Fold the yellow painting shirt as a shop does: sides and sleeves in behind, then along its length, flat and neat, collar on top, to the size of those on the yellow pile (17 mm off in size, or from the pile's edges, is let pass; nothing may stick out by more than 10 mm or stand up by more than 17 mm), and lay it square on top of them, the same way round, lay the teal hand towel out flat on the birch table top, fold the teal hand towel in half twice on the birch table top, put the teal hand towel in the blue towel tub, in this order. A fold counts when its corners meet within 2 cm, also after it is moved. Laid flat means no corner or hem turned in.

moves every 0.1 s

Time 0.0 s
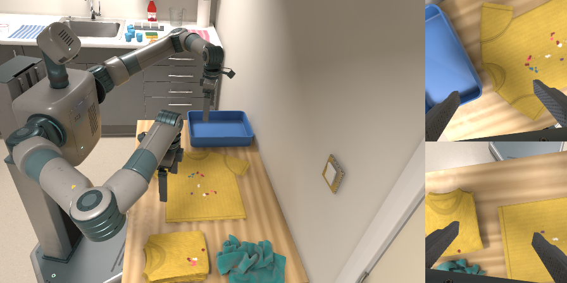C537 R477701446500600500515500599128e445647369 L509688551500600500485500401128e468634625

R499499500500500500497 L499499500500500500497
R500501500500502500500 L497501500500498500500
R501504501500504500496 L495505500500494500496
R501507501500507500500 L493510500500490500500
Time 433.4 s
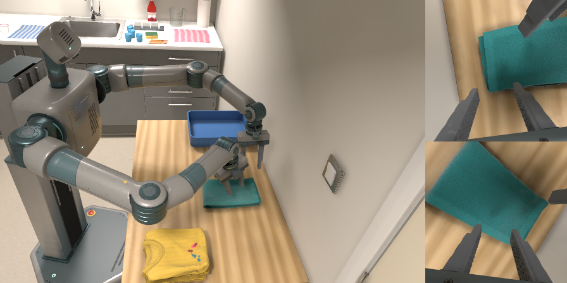C537 R541733478525595521578468553050e467671401 L560729507508599485401507487060e493654576

R479499504493485498505
R480499504492484498500
R480499505492484499503
R481498507492484499500
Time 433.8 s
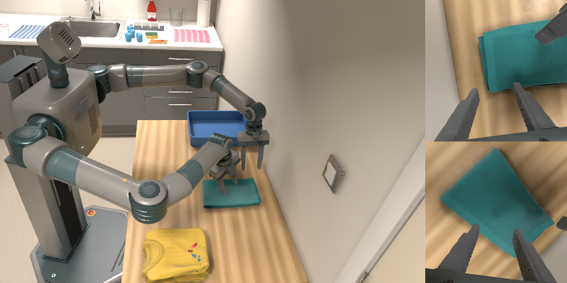C537 R535732480524596516566472570058e467670400 L560729507508599485401507487060e493654576

R481499509492484499503
R481499510492483499500
R482499511492483499503
R483499512492484499500
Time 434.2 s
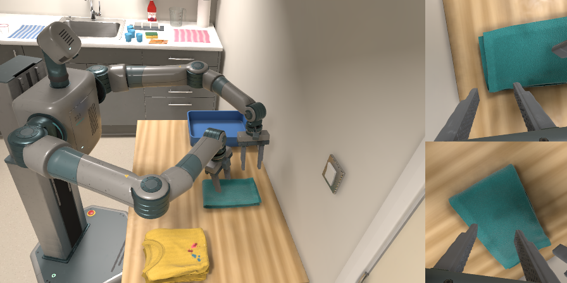C537 R529732483522597512550479584064e468667403 L560729507508599485401507487060e493654576

R484499512492484498503
R485499513492484498500
R486499513492484498500
R488499513492484499500
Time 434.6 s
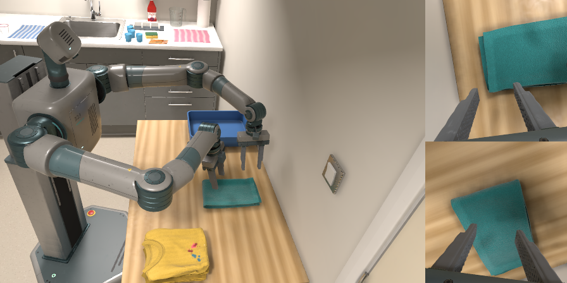C537 R524733488522597506532487594067e470665407 L560729507508599485401507487060e493654576

R490499512492484499504
R491500513492485500500
R492501513492486500500
R492503514492486501500
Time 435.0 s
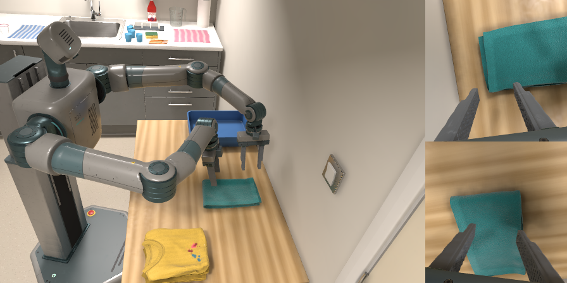C537 R521733493522598501515496599071e472663414 L560729507508599485401507487060e493654576

R492504513493486502500
R493506514493486502500
R493507514493487502503
R494508515492487502500
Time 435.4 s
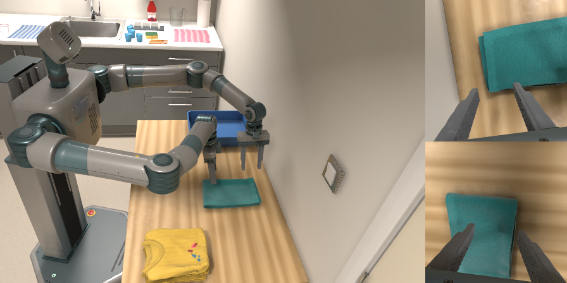C537 R519735498519598495498505600074e474662421 L560729507509599485401507487060e493654576

R495508514493487501500
R496505510495491501500
R497502504498495500500
hold
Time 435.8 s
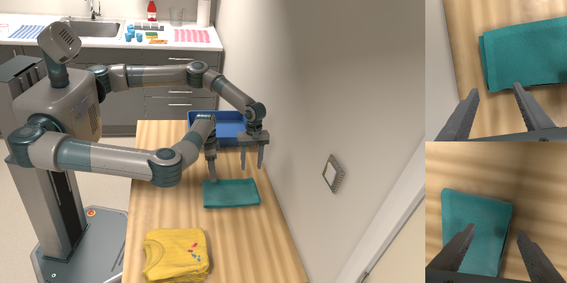C537 R518737501519598492488510599074e475662428 L560729508508599485401507487060e493654576

R499499499
hold
hold
hold
R499499500 L499500500499493501500e500499496
